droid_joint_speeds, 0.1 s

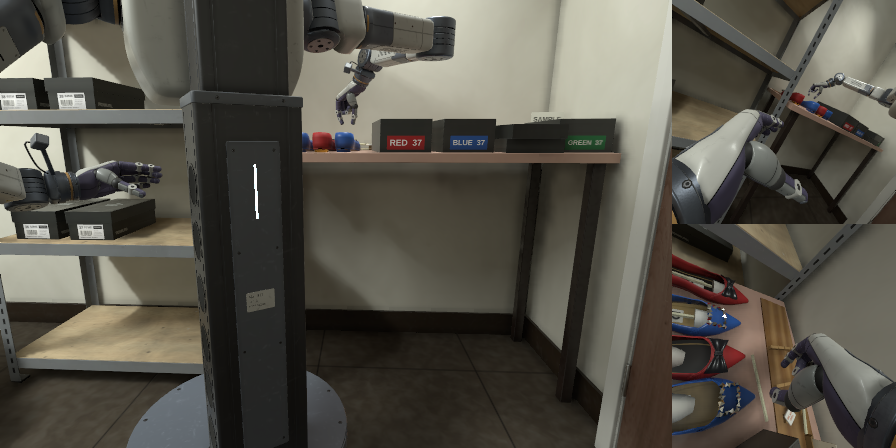R joints 73 93 -71 93 99 -54 -24, 500 -557 925, 6 -11 -99, 94 33 2, 21, tips 15 22 124, 15 72 125, 7 44 74, -10 40 66, -21 39 59. L joints -37 37 -4 115 131 -57 -46, 237 123 764, -30 -93 -23, -87 36 -34, 96, tips 15 12 123, 21 -106 124, 4 -106 125, -13 -107 122, -28 -104 102. Torso joints 602. Base. Camera -727 171 854, 85 -47 -21, -49 -87 0

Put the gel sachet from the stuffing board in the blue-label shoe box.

[0.00, -0.27, 0.15, -0.92, -0.04, -0.25, 0.22, 0.78, 0.000, 0.000, 0.000, 0.000, 0.000, 0.000, 0.000, 0.000, 0.000, 0.000, 0.000, 0.000, 0.000, 0.000, 0.000, 0.01, 0.00, 0.00, 0.00, 0.00, 0.00, 0.01, 0.00, 0.000, 0.000, 0.000, 0.000, 0.000, 0.000, 0.000, 0.000, 0.000, 0.000, 0.000, 0.000, 0.000, 0.000, 0.000, 0.000, 0.000, 0.000, 0.00]
